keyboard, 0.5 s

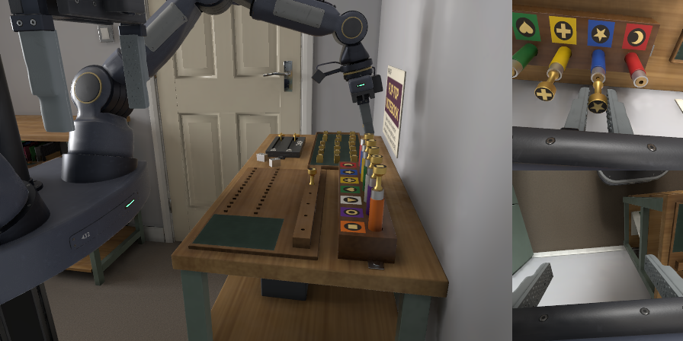R -143 44 338, 0 100 0, 22 0 98, 110. L 255 180 826, 24 97 -4, 21 -1 98, 19. Base. Camera 1136, -1 32 95, 100 3 0

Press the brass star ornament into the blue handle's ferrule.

R> a1 L> a2 f20 x9
